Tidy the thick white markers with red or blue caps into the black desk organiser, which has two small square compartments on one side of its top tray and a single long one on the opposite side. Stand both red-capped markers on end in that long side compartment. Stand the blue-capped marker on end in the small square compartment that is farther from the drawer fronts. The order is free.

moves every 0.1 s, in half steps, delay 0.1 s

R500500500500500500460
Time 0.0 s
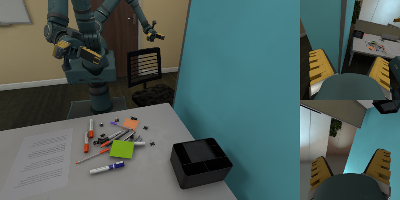C536 R452544363569519430559542569087e420467447 L515569552537517409407498462087e445494602

R501500498502500501460
R500502496501498503460
R499512488505492507500
R500526479511486513500
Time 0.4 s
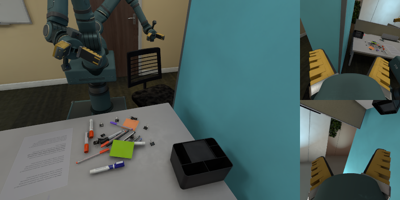C536 R452544362570520431557543570081e421467447 L515569552537517409407498462087e445494602

R500552466516480517460
R500582457520476522500
R499604452524472527500
R499616452524468527500
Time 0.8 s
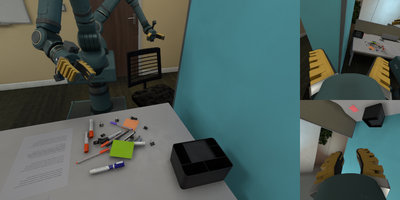C536 R452557354575538446539540583033e424471435 L515569552537517409407498462087e445494602

R499622452524468527500
R500624450525468525500
R500616453524470524500
R498616456522470523500
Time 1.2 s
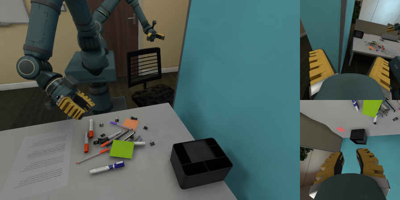C536 R452584343575560474511528595033e430486410 L515569552537517409407498462087e445494602

R500610457520470522500
R500604457521472520500
R498604461519474519500
R498602465518476517500
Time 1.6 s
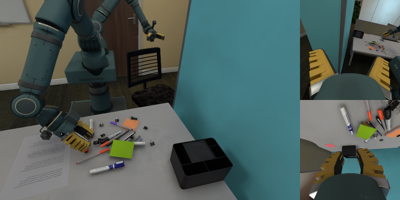C536 R451607334567574501485511598033e435508392 L515569552537517409407498462087e445494602

R500590470514480512500
R500576479509486509500
R499554488503492506500
R500528496
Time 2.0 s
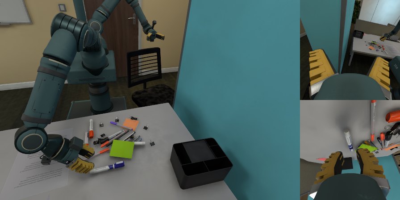C536 R451626329559579518471500596033e438530382 L515569552537517409407498462087e445494602

R501510498
hold
hold
R500502500
R504510502
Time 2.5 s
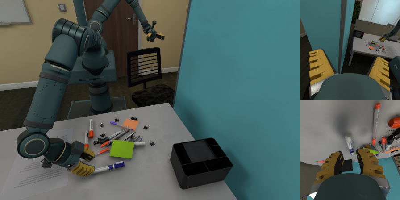C536 R451629328559579518471500596033e438533381 L515569552537517409407498462087e445494602

R506522501
R508542502
R510558503500502500500
R505550503
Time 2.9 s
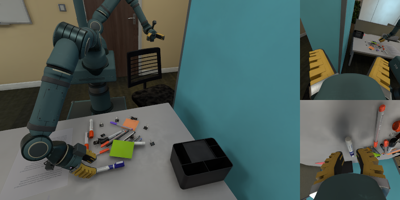C536 R452633329559579518471500596033e438537380 L515569552537517409407498462087e445494602

R502530501
R500514500500500500500
R500504500
R500502500500500500490
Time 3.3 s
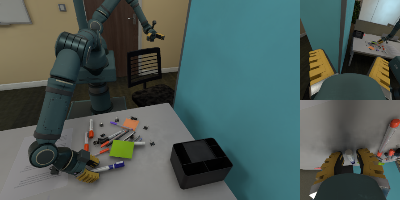C536 R453641329559579517472500596033e438543379 L515569553537517409407498462087e445494602

R500502500500500500490
R500502500500500500490
hold
R500504500500500500481
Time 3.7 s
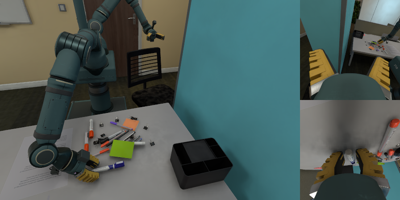C536 R453641329559579518472500596027e438543379 L515569552537517409407498462087e445494602

hold
R500504500
hold
hold
R500504500500500500495
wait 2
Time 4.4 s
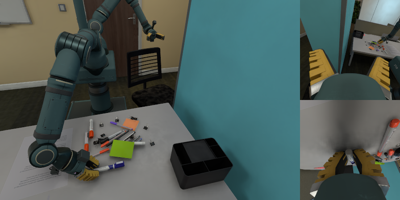C536 R453641329559579518472500596014e438543379 L515569553537517409407498462087e445494602

R500498500
R500490500
R503466499
R506444501496498498500
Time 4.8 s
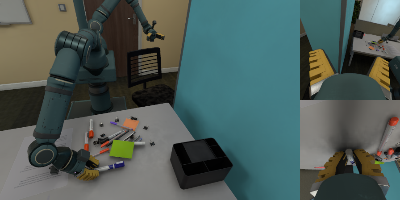C536 R453639329559579518472500596014e438542379 L515569552537517409407498462087e445494602

R526430502488490498500
R549424506476482494500
R579426508463472494500
R601428511450462492500
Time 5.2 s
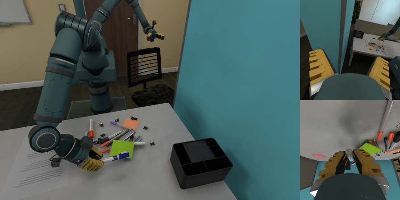C536 R461624330560579512463514592014e440529383 L515569552537517409407498462087e445494602

R613428513443458492500
R620428512440456493500
R622428513438456497500
R620428514437458498500
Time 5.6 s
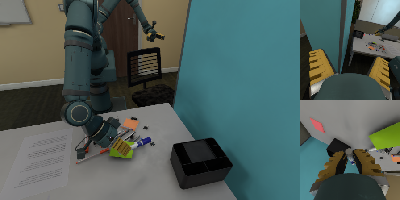C536 R485609332562578498440550562014e447513392 L515569552537517409407498462087e445494602

R624426514436458502500
R620430514438458506500
R620432512439458508500
R623434511435458511500
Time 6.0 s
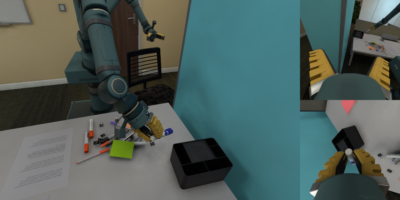C536 R512593336564575482426566512014e452502401 L515569552537517409408498462087e445494602

R620448512436462513500
R620466514437462516500
R620484514438464519500
R620494512439464522500
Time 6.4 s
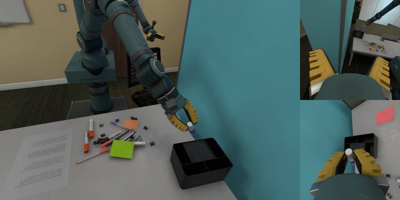C536 R538583338564570467424551460014e459501407 L515569552537517409408498462087e445494602

R618504513439466524500
R610514511444470524500
R592524511453476520500
R564530507466482516500
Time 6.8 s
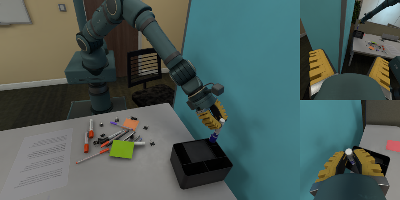C536 R562584341562563453432513428014e476510412 L515569552537517409408498462087e445494602

R535526503481490510500
R513516500
R502508501
R498504499500500500500
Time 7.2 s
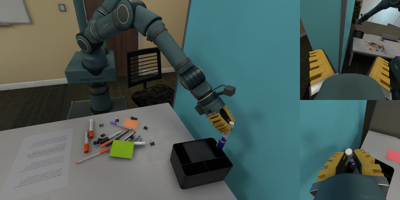C536 R569589342561561449436500423014e484518416 L515569552537517409408498462087e445494602

R498502499
hold
hold
R500508500
R498522499
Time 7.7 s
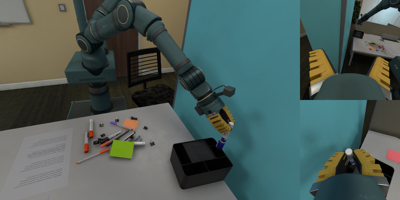C536 R569589342561561449436500423014e484518416 L515569552537517409407498462087e445494602

R499552497
R499580497
R498594499
R498592499
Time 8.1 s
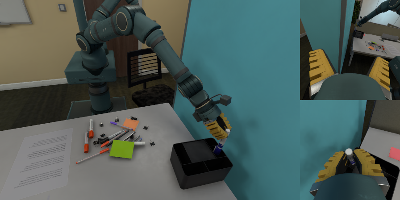C536 R569599342561561449436500423014e483524411 L515569552537517409407498462087e445494602

R500566500
R500542500
R500520500
R500510500500500500521
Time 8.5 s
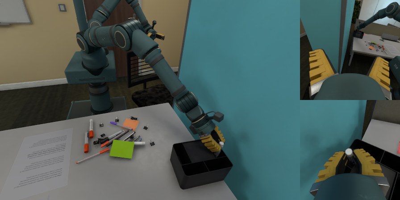C536 R569614342561561449436500423014e482535405 L515569552537517409407498462087e445494602

hold
hold
hold
hold
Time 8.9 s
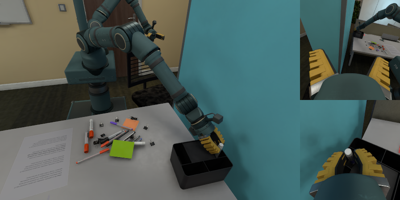C536 R569615341561561449436500423032e482536405 L515569552537517409407498462087e445494602

hold
hold
hold
hold
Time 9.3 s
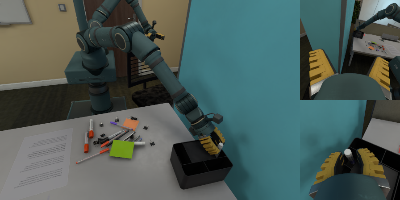C536 R569615342561561449436500423034e482536405 L515569552537517409407498462087e445494602

hold
hold
hold
R500494500e497494496 L500492500e500492500
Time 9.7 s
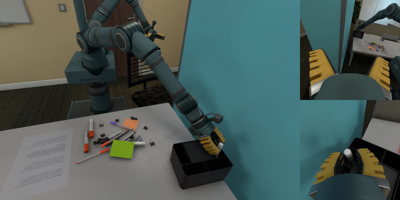C536 R569615342561561449436500423034e482536405 L515569552537517409407498462087e445494602

R500480500e497480496 L500478500e500478500
R500462500e498464499 L500464500e500464500
R500450500e501452503 L500452500e496454498
R499448502e501450503 L500450500e495452497
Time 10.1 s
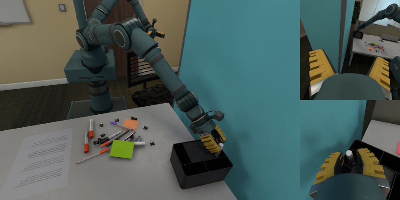C536 R569611341561561449436500423034e482532404 L515564552537517409407498462087e445489602

R500452500e501454503 L500452500e496456498
R500460500e502460501 L500458500e498460499
R500464500e500462500 L500462500e500462500
R500464500e500464500 L500464500e502462501
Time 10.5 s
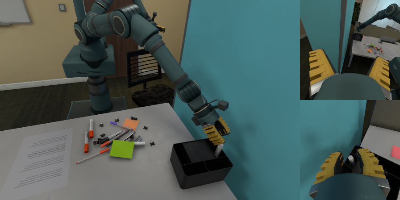C536 R569600342561561449436500423034e482521405 L515554552537517409407498462087e444479602

R500460500e500460500 L500460500e502460501
R500460500e500460500 L500460500e502460501
R500472500e500470496 L500472500e507468504
R501488498 L500488500e507482504
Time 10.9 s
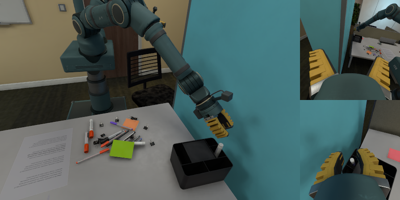C536 R569592342561561449436500423034e482513405 L515545552537517409407498462087e445471602

hold
hold
hold
R499496502
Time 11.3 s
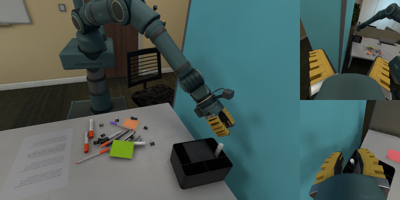C536 R569591341561561449436500423034e482512404 L515544552537517409408498462087e446469602

R499498502500500500497
R495500502499498502500
R488500505495496504500
R467504512489490512500
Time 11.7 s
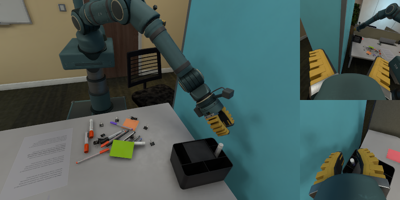C536 R568591342561561449437499423034e482511404 L515544552537517409407498462087e445469602

R442508519482484522500
R420514527475476530500
R402522536470470536500
R392528540468468539500
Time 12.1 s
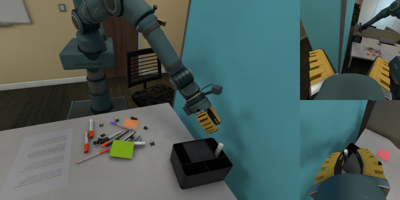C536 R557592346558563448448480417033e476503402 L515544552537517409407498462087e445469602

R387534542466466543500
R382536543467462546500
R380536542468462547500e487470507
R378536541467460548500e492478507
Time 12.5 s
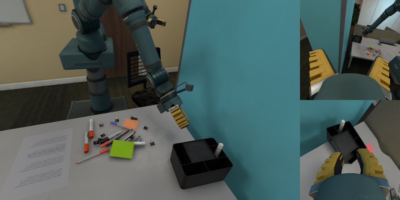C536 R533599355552567446481448417033e471493402 L515544552537517409407498462087e445469602

R377538543467460548500
R379538544470458548500
R379536544472458548500
R376536545471458550500
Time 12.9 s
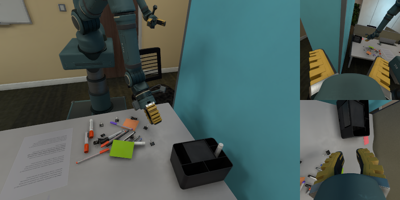C536 R507607364545570445525431432033e470490404 L515544552537517409407498462087e445469602

R377538543474458549500e520524501
R380536542476458549500e518534496
R380536542476456549500e525548495
R379536544478456550500e531562496
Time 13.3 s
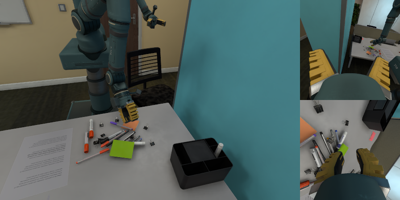C536 R481614374536574443568437461033e474495404 L515544552537517409407498462087e445469602

R382536543481456549500e533580497
R380536542481456549500e532594495
R379536544483454550500e527614496
R384536543484456546500e522620496
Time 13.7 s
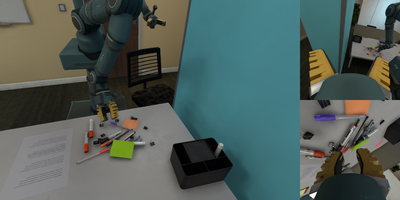C536 R454622383528577442593464497033e481511403 L515544552537517409407498462087e445469602

R398534538487462541500e513622500 Le501500498
R419532529489470533500e507606504
R447526519493480521500e502578505
R472516510496490512500e498544504
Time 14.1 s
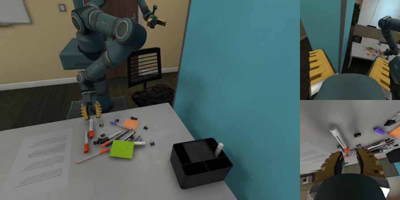C536 R432629391521579442596494527033e484536403 L515544552537517409407498462087e446468602

R491508504
hold
hold
hold
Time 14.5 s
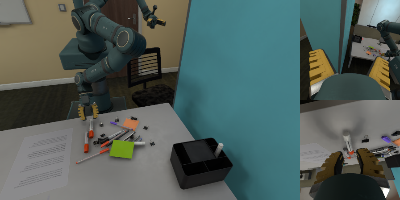C536 R429631393520579441595500532033e484542404 L515544552537517409407498462087e446469602

R498508504
R497518510
R495532513
R494544515
